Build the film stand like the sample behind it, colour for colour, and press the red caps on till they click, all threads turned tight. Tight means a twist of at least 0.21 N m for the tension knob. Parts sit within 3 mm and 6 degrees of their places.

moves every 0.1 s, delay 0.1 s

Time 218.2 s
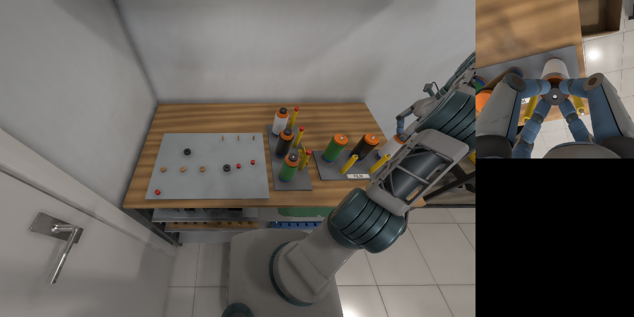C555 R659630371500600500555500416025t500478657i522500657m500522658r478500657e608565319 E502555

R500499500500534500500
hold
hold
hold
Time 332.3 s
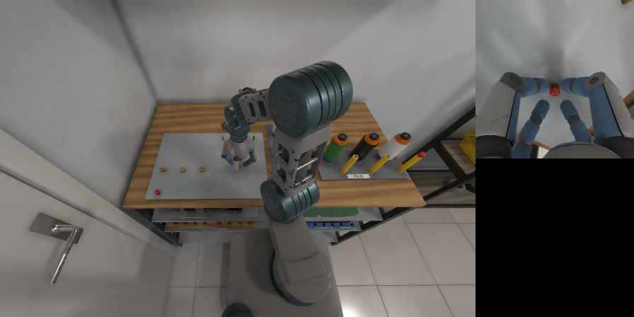C555 R501661357500600500599500484030t500476657i524500657m500525657r475500657e528547312 E502555

R500505500t500505500i495500500m500496500r504500500
Rt500505500i495500500m500496500r504500500
Rt500505500i495500500m500496500r504500500
Rt500505500i495500500m500496500r504500500
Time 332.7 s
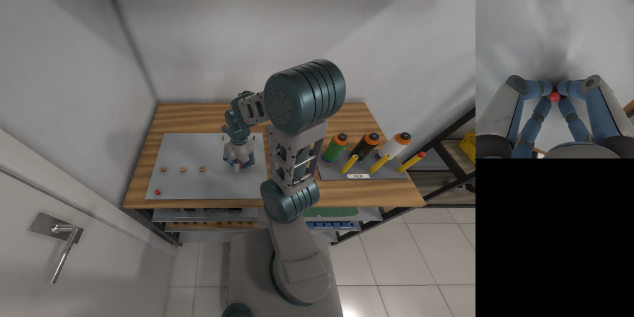C555 R502664357500600500599500484019t500483657i518500657m500521657r480500657e527547314 E502555

Rt500505500i495500500m500496500r504500500
Rt500501500i499500500m500499500r501500500
Rt500507495i488500493m500488494r511500494
R500497500t500514491i477500486m500477487r522500487
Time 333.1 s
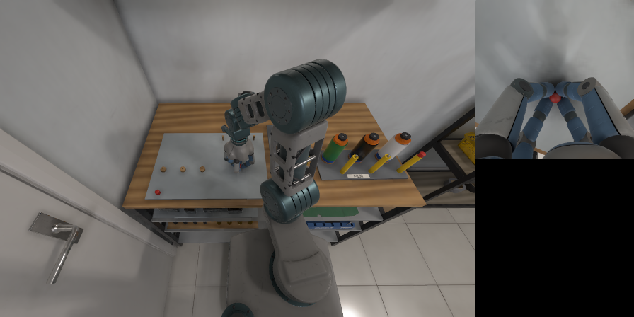C555 R501664357500600500599500484014t500486658i516500658m500519658r482500658e527547314 E502555

R501490500t500519488i471500480m500471481r529500481
R506479500r527500482e514497487
R512469500500501500500t500517490i473500482e522496479
R522463500
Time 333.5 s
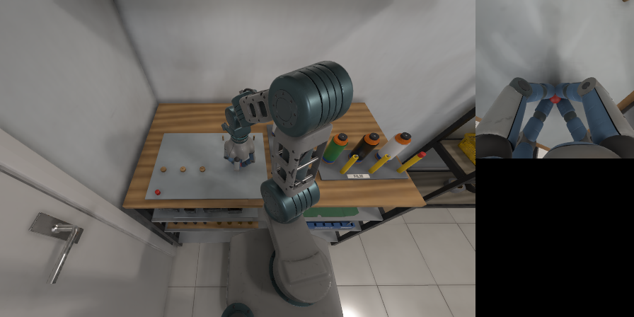C555 R503660357500600500599500484011t500487656i513500657m500517657r484500657e530547311 E502555

R532462499500501500500
R539462498
R543463498499501500500
R544463498499502499500
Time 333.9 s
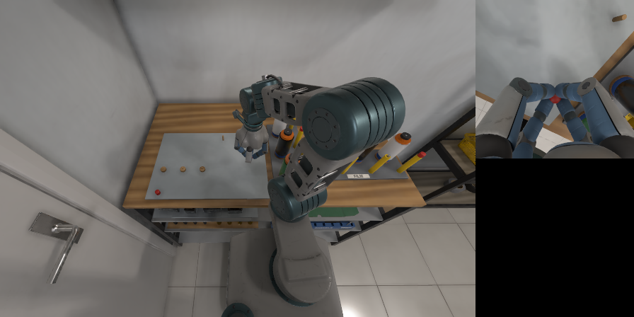C555 R514644357500600501598500483011t500487656i513500657m500517657r484500656e541546298 E502555

R544464498
R544465498
R545466499499501500500
R548472499499502500500
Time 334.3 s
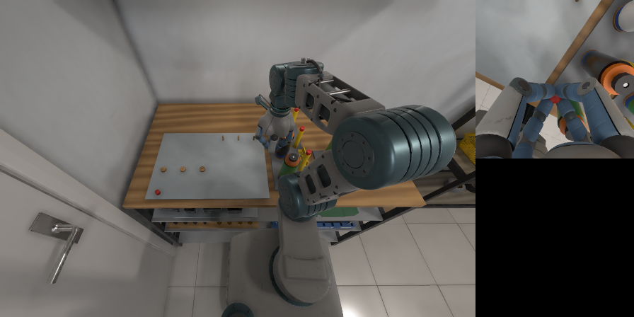C555 R533629356500600500598500481011t500487656i513500657m500517657r484500656e549548288 E502555

R553482498
R555493497500501499500e514499496
R556500498500502499500e515498499
R556504498
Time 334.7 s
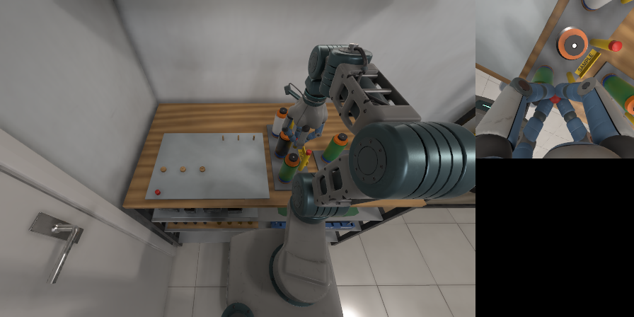C555 R554620356500600500598500479011t500487656i513500657m500517657r484500656e554548284 E502555

R556506498500502500500
R556506498500502500500
R556506497500502499500
R556505498500502499500
